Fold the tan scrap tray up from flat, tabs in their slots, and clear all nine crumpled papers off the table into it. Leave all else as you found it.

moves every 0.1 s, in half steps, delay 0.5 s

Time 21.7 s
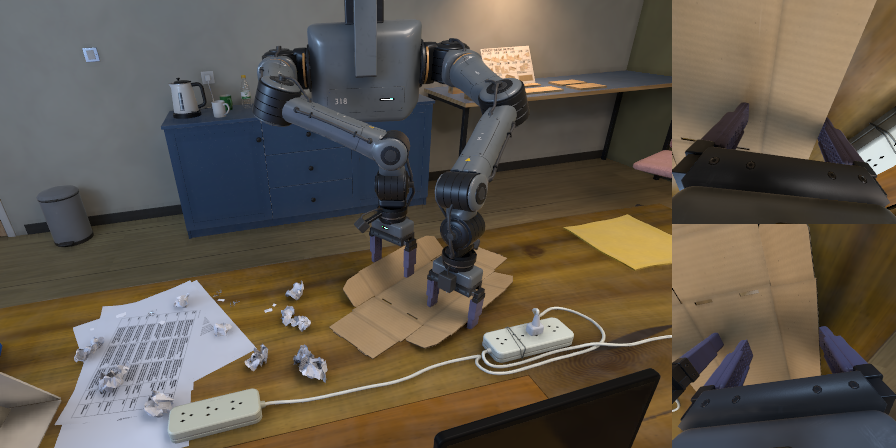C527 R530642472501600498433502574094e465544496 L559654439498600501568502426094e594551495

R506544497503500500500 L500508503500500500500
R517518482 L498498504501500501500
R514494485493498495500 L495484507508500506500
R509476489482498486500 L492472510515500514500
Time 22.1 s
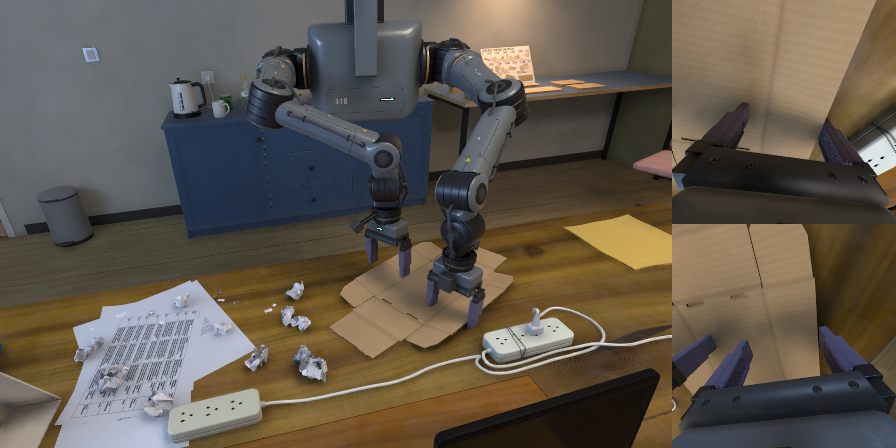C527 R526646475503600495433506574094e461545496 L559654439498600502567503426094e593551495

R508460488476500479500 L488466511518500517500
R511454488473502476500 L485462513518500517500
R512454486474500475500e439480504 L485460513516502515500
R515456487476500476500 L486462515515502514500
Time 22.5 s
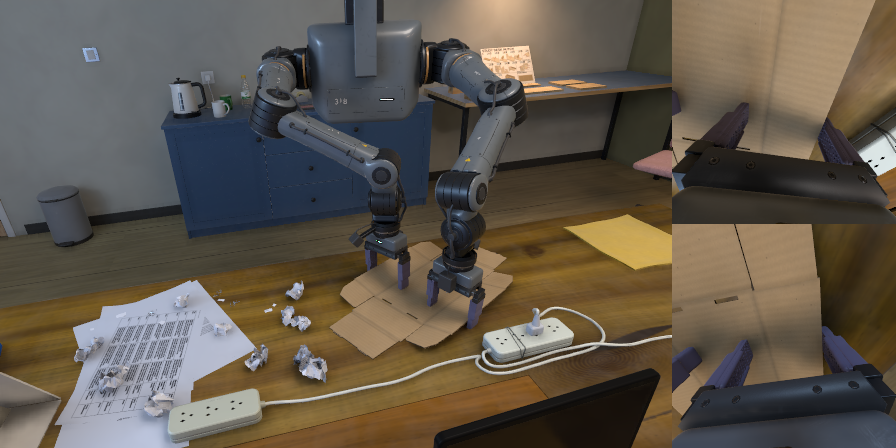C527 R527653475504600496433505574094e462550496 L559654440497600503567504426094e593551495

R514466485478500479500 L485470513514500512500e492484497
R515476484481500482500 L485476513512500511500e490486498
R517486482488500489500 L484484515510500508500e494488500
R518494481 L485488513507500507500
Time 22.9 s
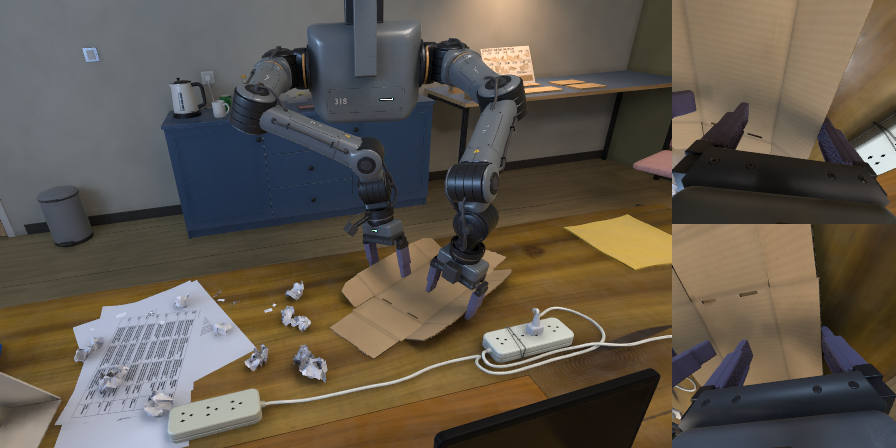C527 R529645473518596479435528571094e451548496 L557646441486598515566520428094e593549495

R515498487497500497500 L492494510
L497498505
hold
hold
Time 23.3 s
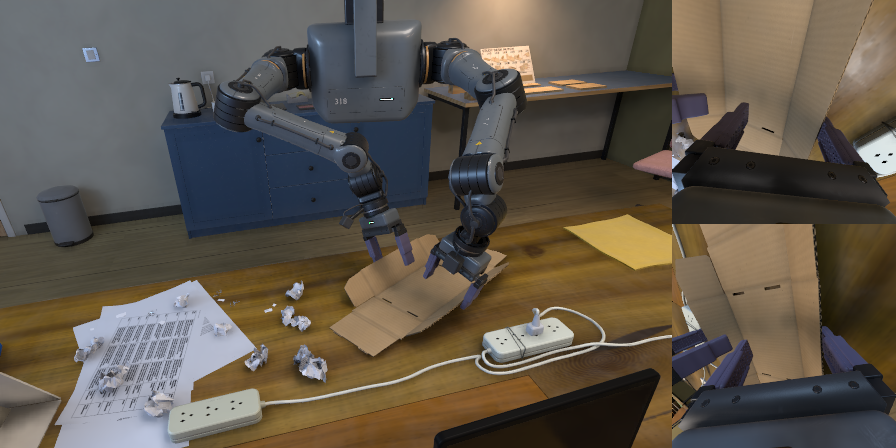C527 R531639470530589466440545566094e442546497 L555640444479595523564531430094e591546494

R500504500507500505460 L494500505501500501460
R497508503514500512460 L494500505501500501460
R497506503516500515460 L497500503503502500460
R496506504518500517500
R496506504519500518460 L494500503501500501460
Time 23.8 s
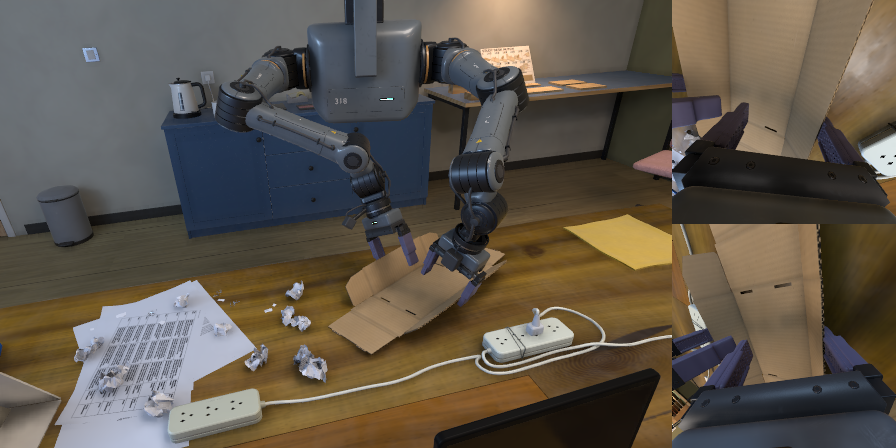C527 R533639469531589465440546565094e443546497 L555639445477594524564533430094e592545494

R497508505519500518460 L495500507501500501460
R498508504518500517460 L497500505501500501467
R496506504516502515464
R499502501510502508500
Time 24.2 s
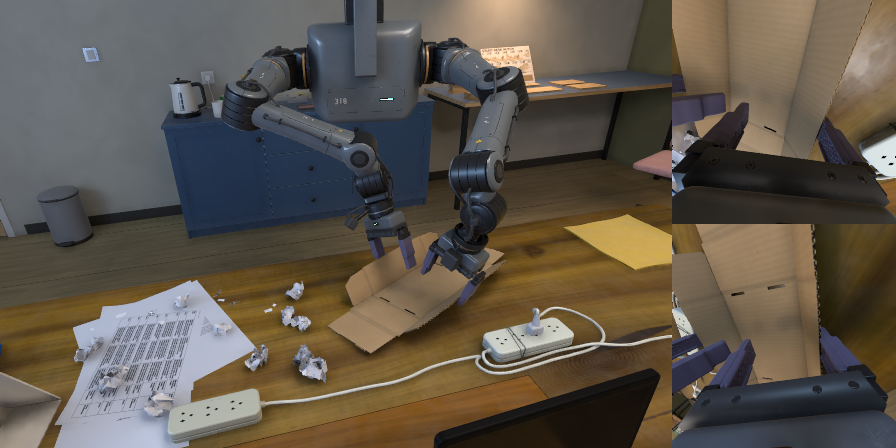C527 R532641470524593474437536569079e448545496 L555639445478594525564533430088e591545494

R501500499503500503500 L496500504
R501500499 L492498510503500503500
L486496515504500504500
L482498519505500506500
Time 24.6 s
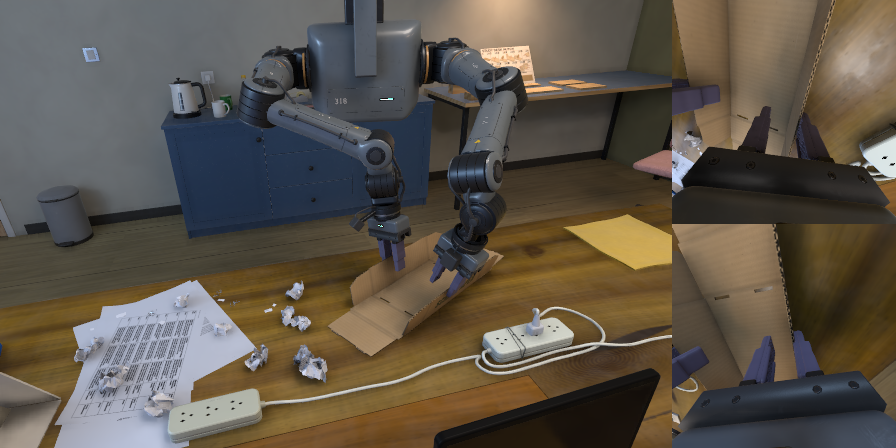C527 R531642471511599488433516573022e457544496 L554639445478594525564533430030e592545494

R501502499 L479502524508500506500
R501508499 L476508527511500509500
R501512499 L474512528512502511500
R501514499 L476516527512500511500
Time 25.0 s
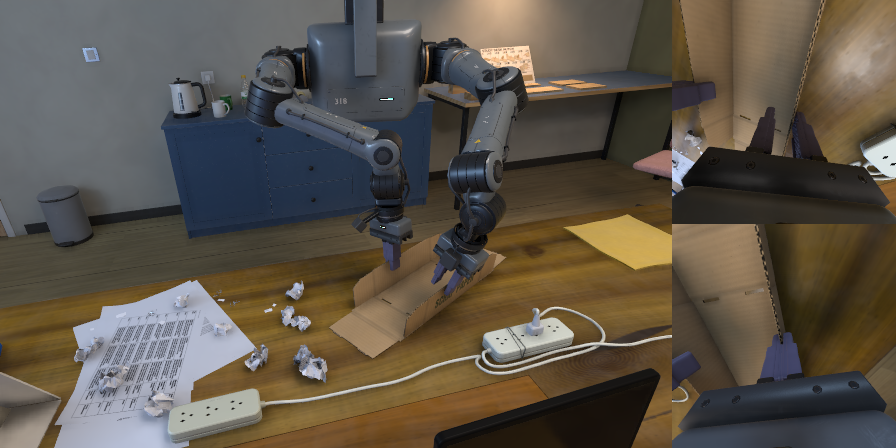C527 R530642471507599492433510574002e461544496 L554639445477594525563534431027e592545494

L478520523511500509500
L482522519508500509500
L485520516507500507500
L488520514505500506500
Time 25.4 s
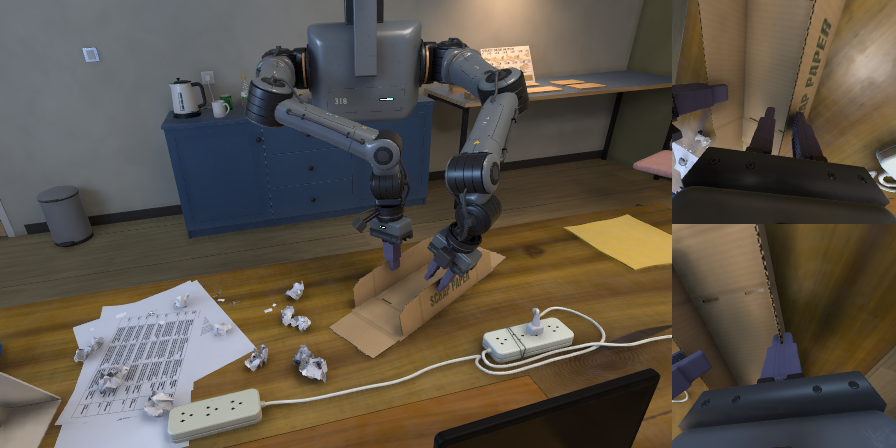C527 R530642471507599492433510574002e461544496 L550639449473592529562540432027e593546494

L488524516
hold
hold
hold
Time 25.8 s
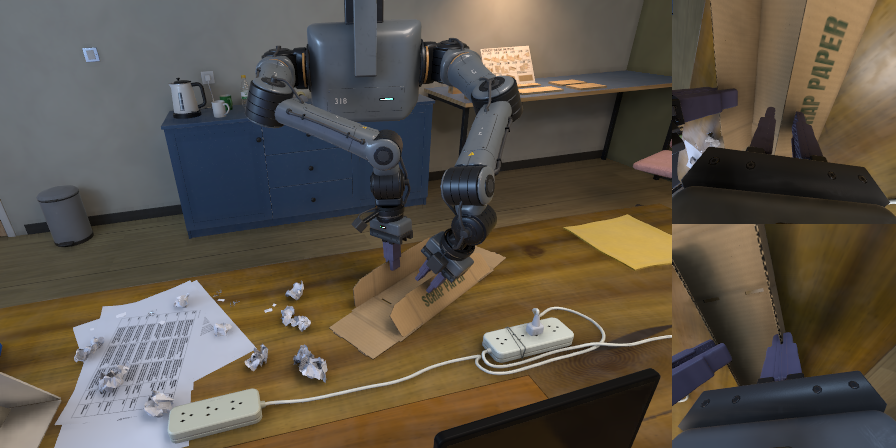C527 R530642471507599493433510574002e461544496 L546643454467588536559548435026e590550495

hold
hold
hold
hold
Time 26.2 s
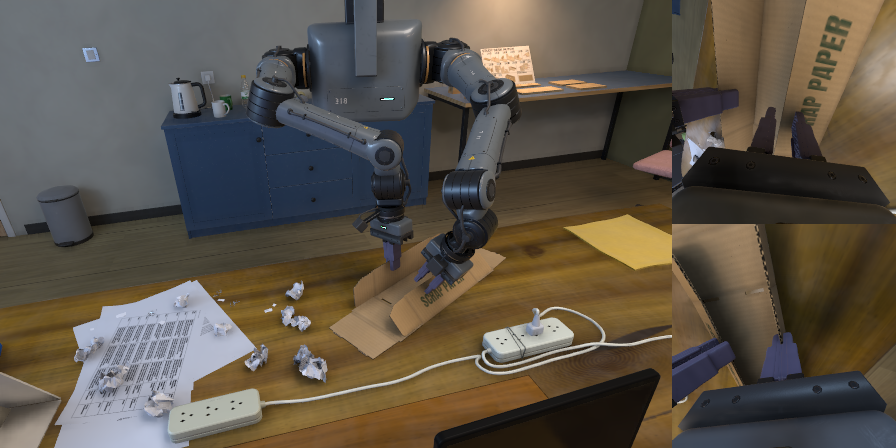C527 R530642471506600493433509574002e462544496 L546644454466586537558551437025e589551495

hold
hold
hold
hold
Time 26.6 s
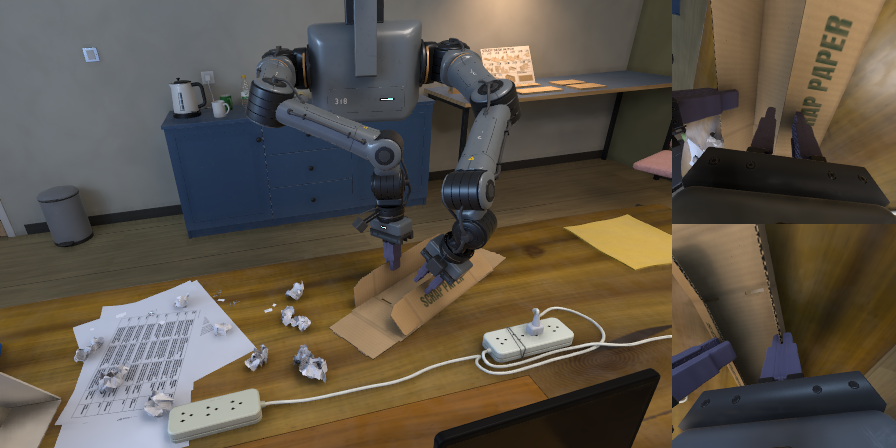C527 R530642471506600493433509574002e461544496 L545644454466586537558550436025e589551495

L491516511
hold
hold
hold
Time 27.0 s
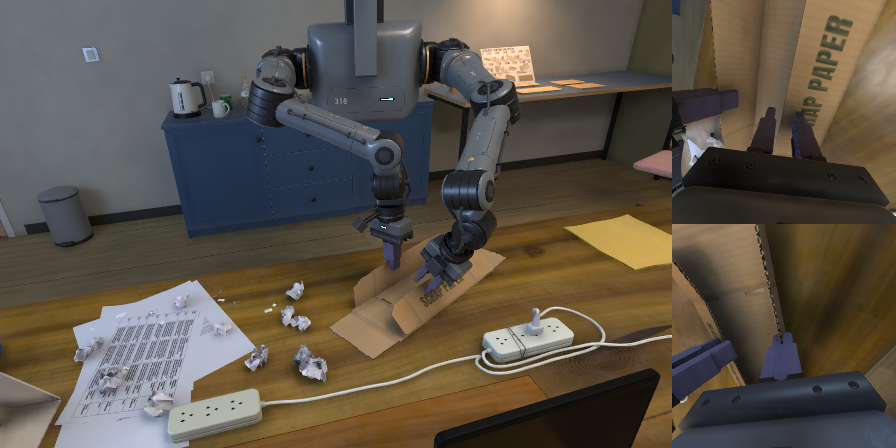C527 R530642471506600493433509574002e461544496 L545644454466586537558551437025e589551495

hold
hold
hold
hold
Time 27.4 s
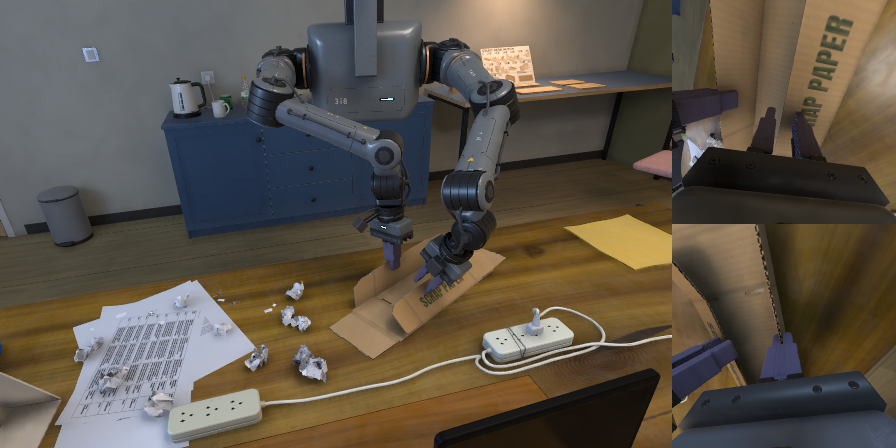C527 R530642471506600493433509574002e461544496 L545644455466586537558551437025e589552495

hold
hold
hold
hold
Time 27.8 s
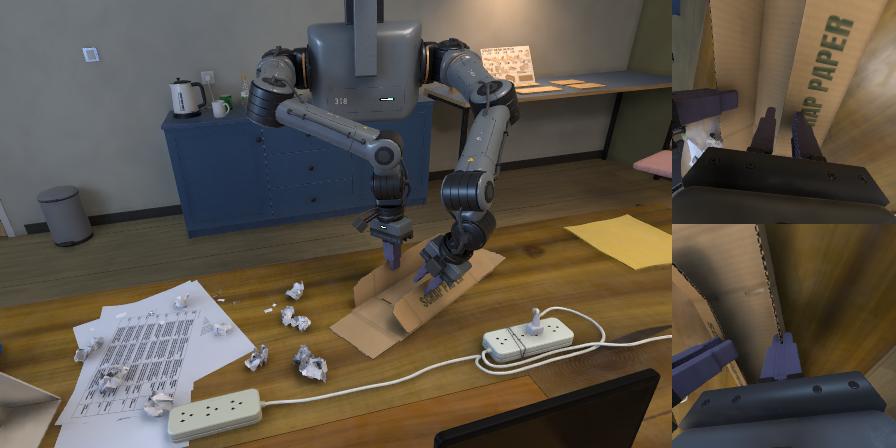C527 R530642471506600493433509574002e461544496 L545644455466586537558551437025e589552495

hold
hold
hold
hold
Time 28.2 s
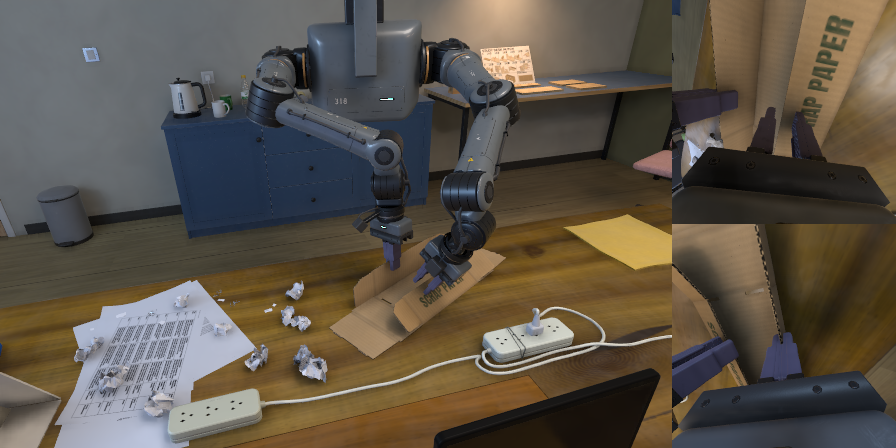C527 R530642471506600493433509574002e461544496 L545645455466586537558551437025e589552495

hold
hold
hold
hold
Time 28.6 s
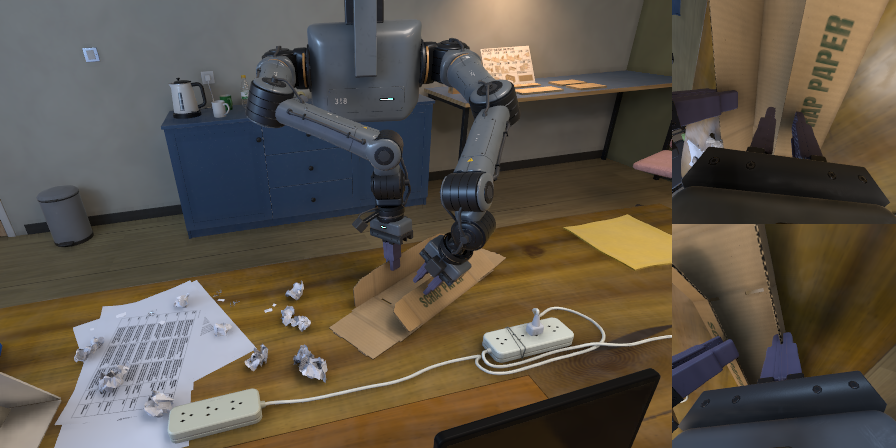C527 R530642471506600493433509574002e461544496 L545645455466586537558551437025e589552495

hold
hold
hold
hold
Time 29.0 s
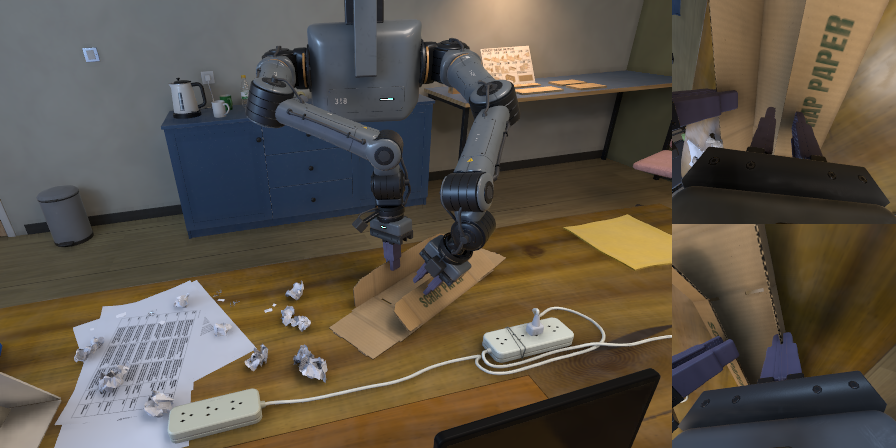C527 R530642471506600493433510574002e461544496 L545645455466586537558551437025e589552495

hold
hold
hold
hold
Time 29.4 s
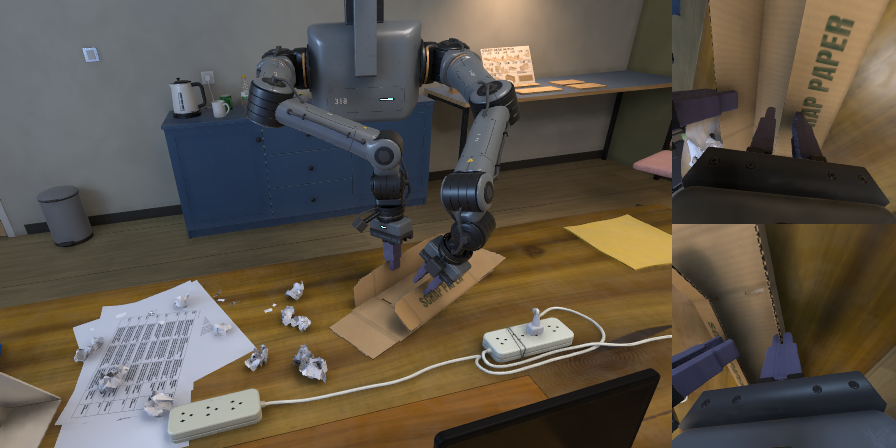C527 R530642471506600493433510574002e461544496 L545645455466586537558551437025e589552495

hold
hold
hold
hold
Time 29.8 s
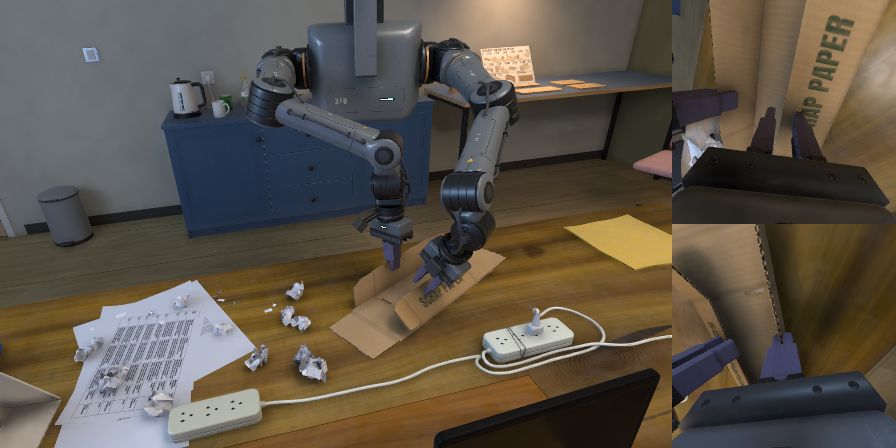C527 R530642471506600493433510574002e461544496 L545645455466586537558551437025e589552495

hold
hold
hold
hold
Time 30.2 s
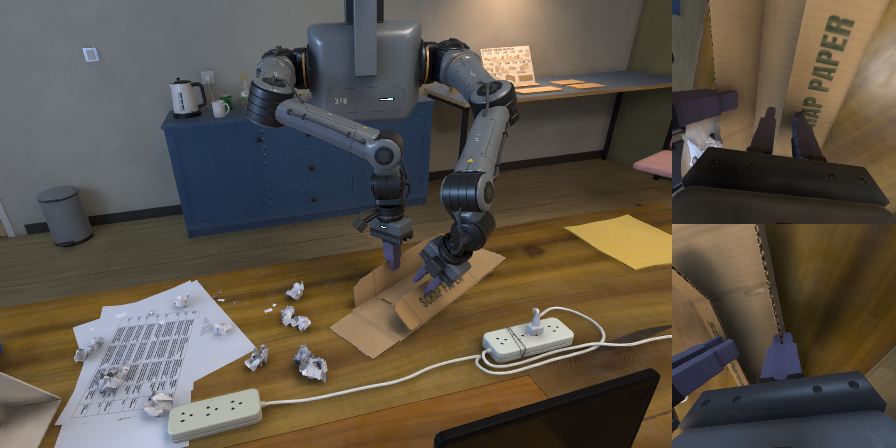C527 R530642471506600493433510574002e461544496 L545645455466586537558551437025e589552495

hold
hold
hold
hold
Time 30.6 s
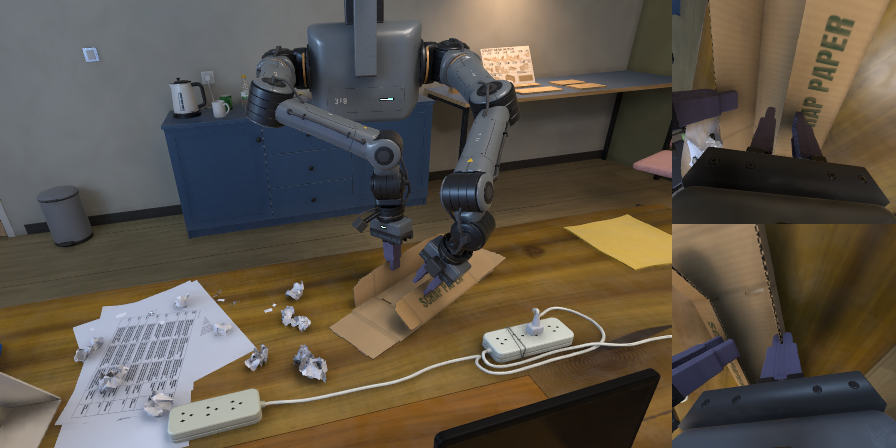C527 R530642471506600493433510574002e461544496 L545645455466586537558551437025e589552495

hold
hold
hold
hold
hold
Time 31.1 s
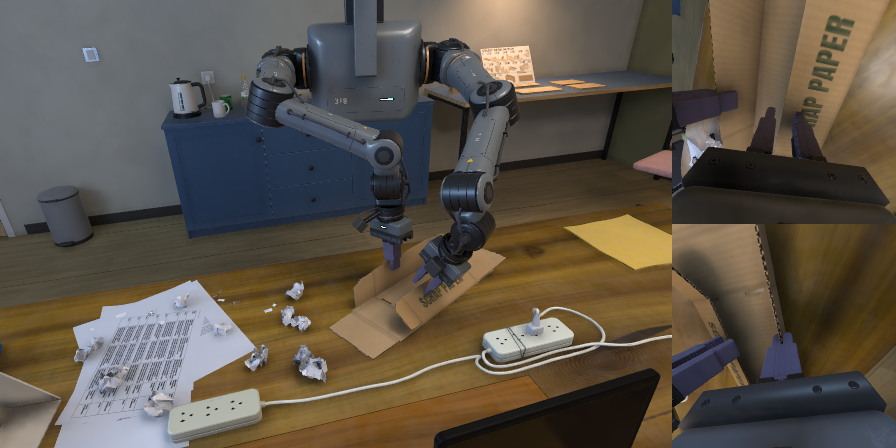C527 R530642471506600493433510574002e461544496 L545645455466586537558551437025e589552495

hold
hold
hold
hold
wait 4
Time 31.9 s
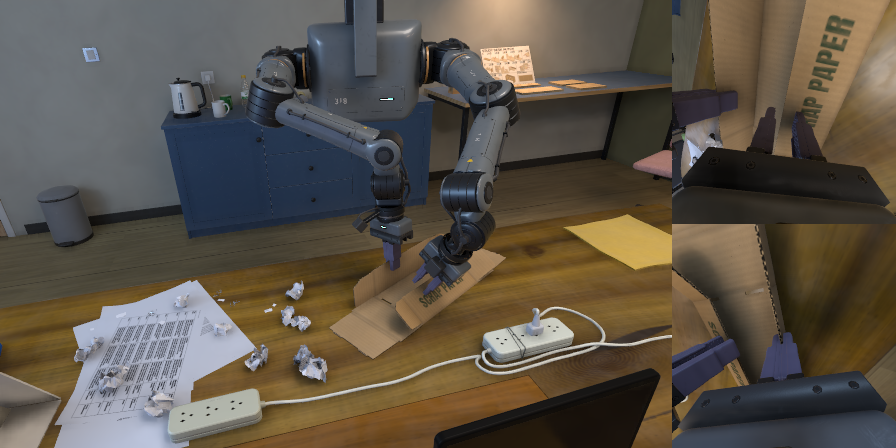C527 R530642471506600493433510574002e461544496 L545645455466586537558551437026e589552495

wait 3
L495508507
L500500500
L506492495
L506484495
L503478497
R501514499501500501500 L507462499496500496500e536460498
R503514497504500504500 L518448500488500489500e566442502
R504514496507500507500 L547446495484500485500e576444510
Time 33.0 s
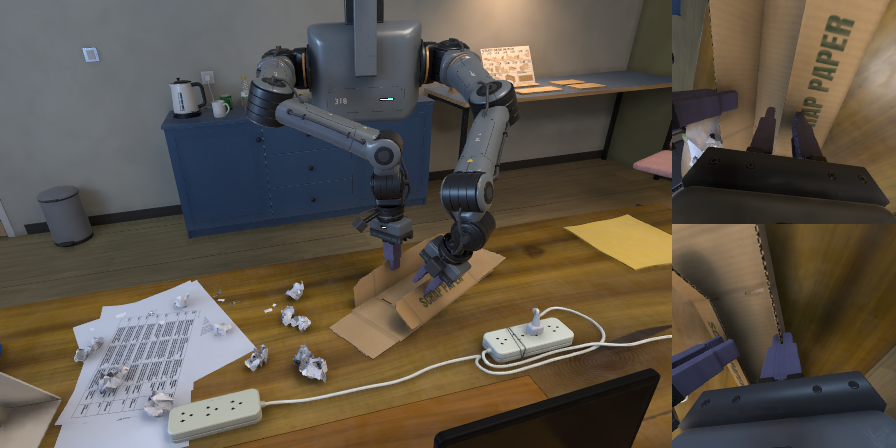C527 R530642471506600493433510574002e461544496 L545645455466586537558551437026e588552495

R504514496507500507500 L571454492481500482500
R504514496505500506500 L578466491482500483500
R503514497504500504500 L571478492485500486500
L543490497490500492500
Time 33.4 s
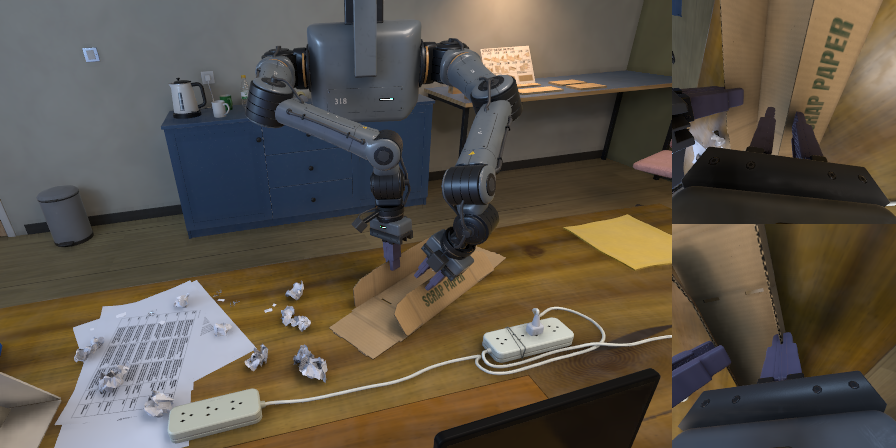C527 R530642471506600493433509574002e462544496 L546639454467587536559549436026e591547494

hold
hold
L501502501
L503502503499504499474
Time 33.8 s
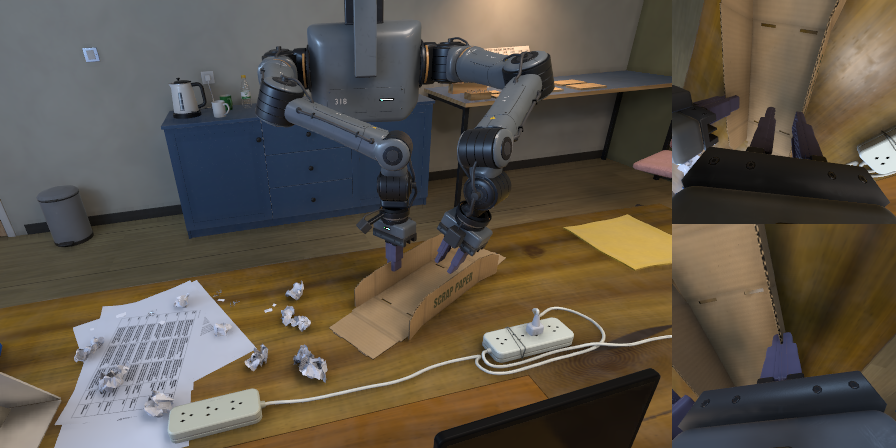C527 R531642471501600499433501574002e468544496 L559629452478595524564533430026e608536497

L508502509496516498500
R501516499 L511502515492528500500
L513504521489532499500
L513504521487534498500
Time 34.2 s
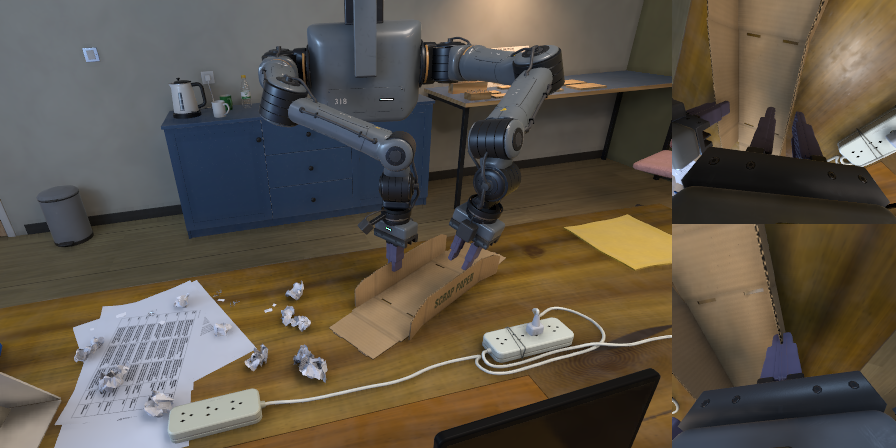C527 R531642470500600500433500574002e469544496 L564628452481596520565528429026e612535499

L513502518487534498500e519478510
L513500518487534498500e521480511
L515502519487534498500e518486511
L513502521487534498500e518490511
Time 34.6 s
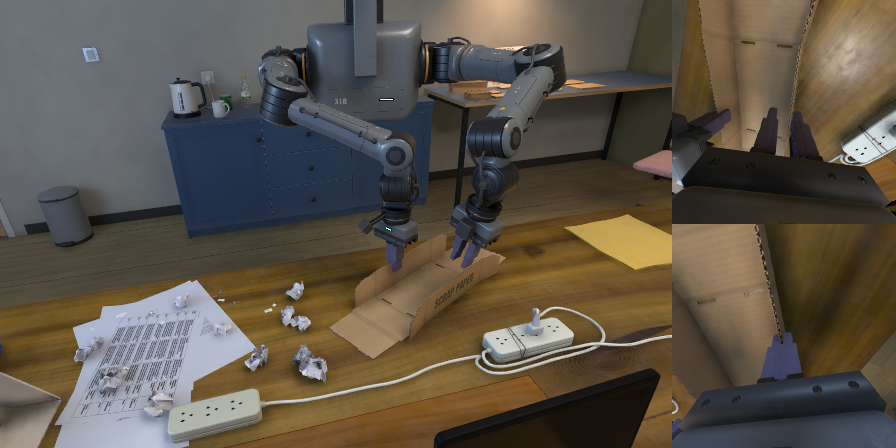C527 R531642470500600500433500574002e469544496 L566628454484597518556525421013e614534499

L512502519489534499500
L512502519489534499500
L513502518487534498500
L512502519487534498500
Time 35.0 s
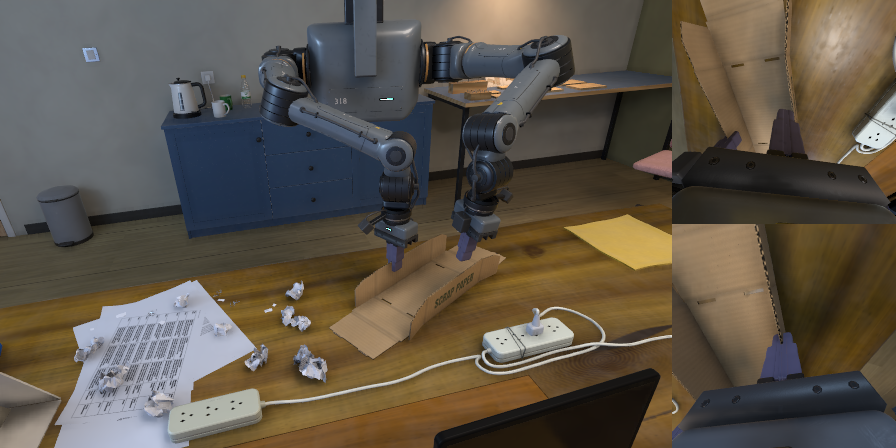C527 R531642470500600500433500574002e469544496 L568629458489599512534515407000e619530502

L512502519487534498500
L512500516487534498500
L510502518489534499500
L512502519489534499500
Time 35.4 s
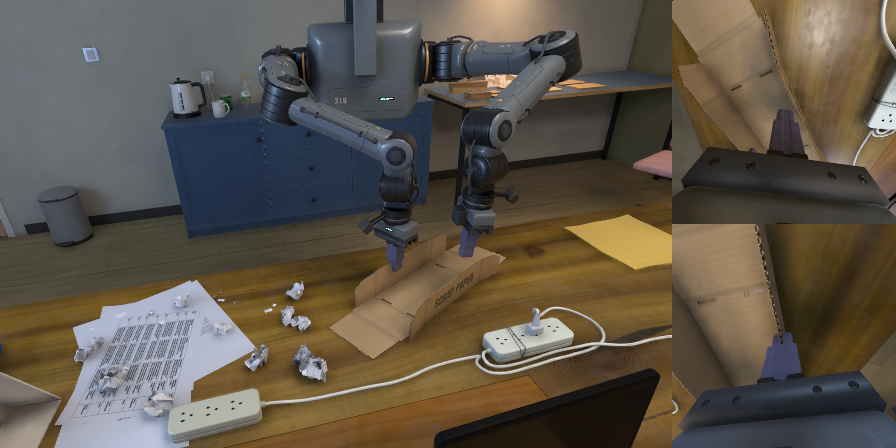C527 R531642470500600500433500574002e470544496 L571629462492600506509506401000e624528505

L512502519487534498500e520488517
L510502518487534498500e522488518
L510502518489534499500e527506521
L513502518487534498500e533518524
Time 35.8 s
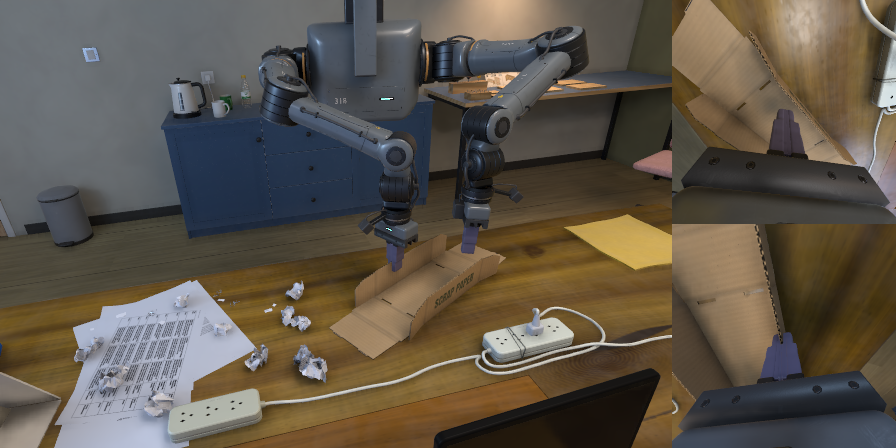C527 R531642470500600500433500574002e470544496 L573629465494600498486498401000e629526508

L516502518487534498500e537516529
L522502512487532498500e537510532
L540504499483528496500e542504540
L559506485479520495500e548516551
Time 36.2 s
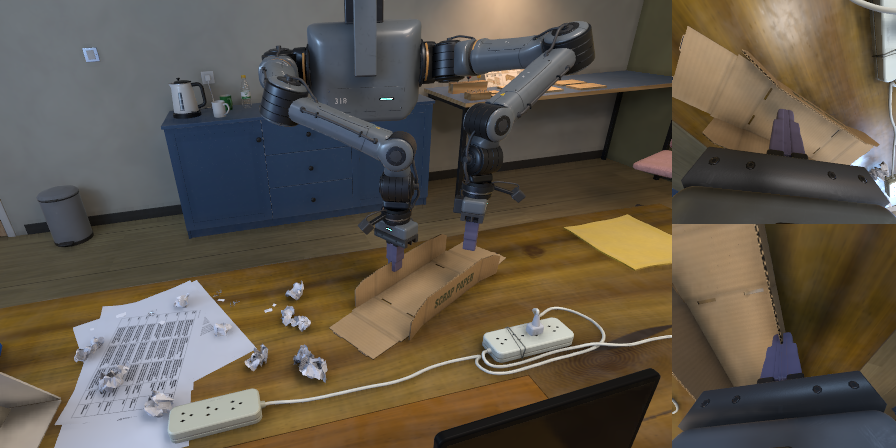C527 R531642470500600500433500574002e469544496 L575630470494599490458488410000e634524512

L580506469479508495500e553530559
L590510457479500495500e548528559
L584526456480496496500e534524547
L564544469486496499500e522530531
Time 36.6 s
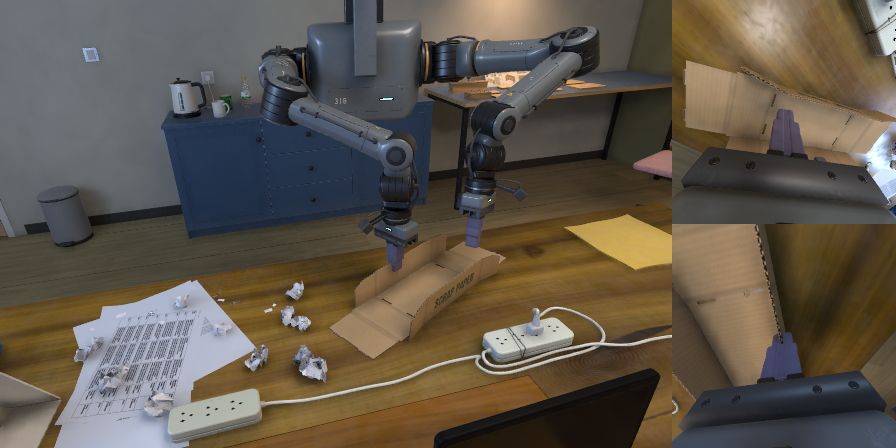C527 R531642470500600500433500574002e469544496 L579630473492598482436481426000e641527518

L527554494497500503500e512538516
L495556521508504509500e501534504
L471544542516506515500e500518500
L460530555520508519500e503508503
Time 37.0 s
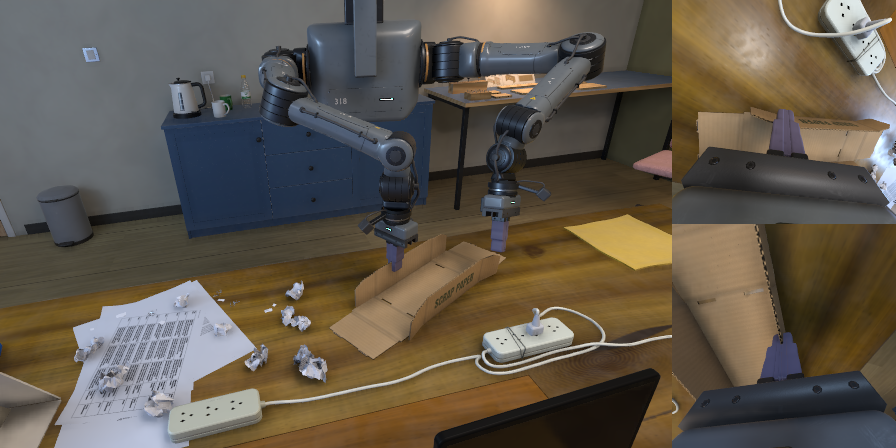C527 R531642470500600500433500574002e469544496 L594632467494594467429473435000e652532530

L455528554519508518500
L451532550514506512500
L437534541507504507500
L429518523503502503500
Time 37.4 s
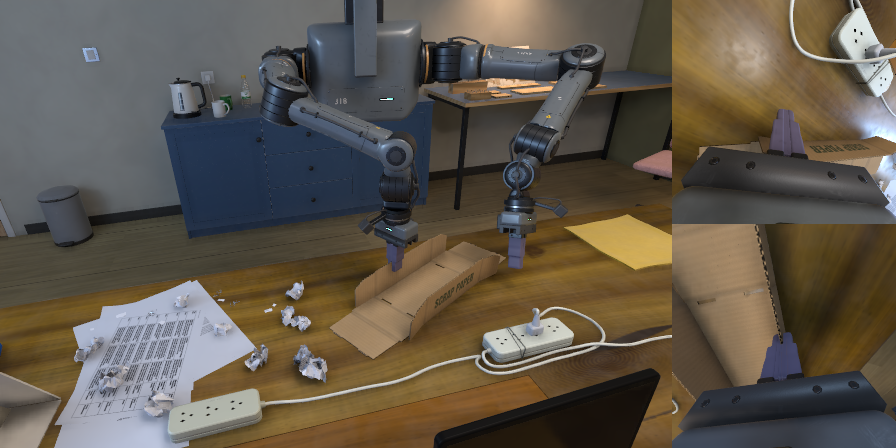C527 R531642470500600500433500574002e469544496 L601643465491593465430469436000e654539534

L422512509504502499500
L424508493507500493500e440506427
L439502474509500489500e429494421
L457500458512500486500
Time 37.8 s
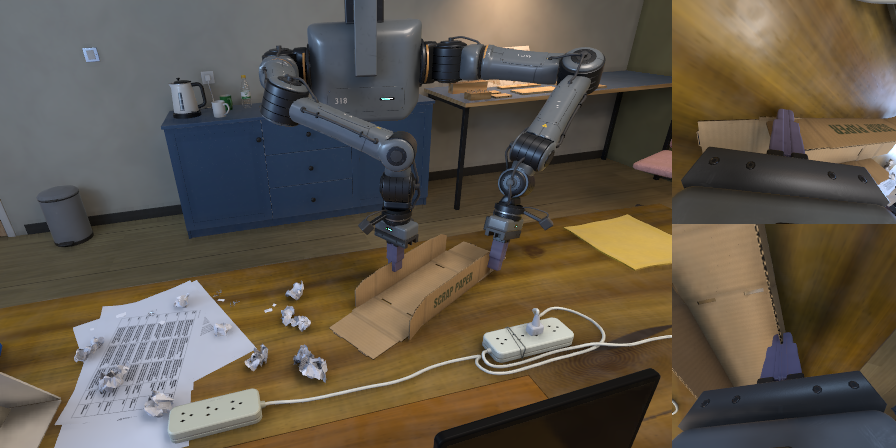C527 R531642470499600501433499574002e470544496 L594648475479595477430469436000e654542533

L476500449509500489500
L493498450506500495500
L504498469503500497500
L500498492
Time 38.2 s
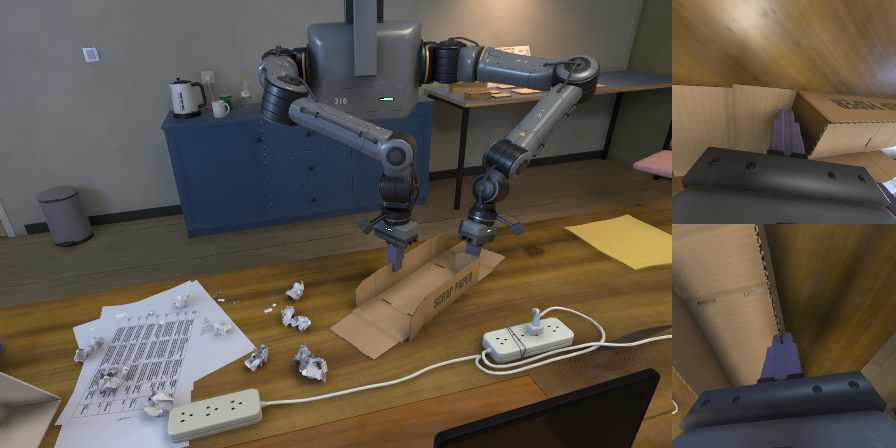C527 R531642470500600500432500574002e469544496 L577652478480596481429472435000e646544522

L479496522
L461486543
L463464555499500501500
L477442555
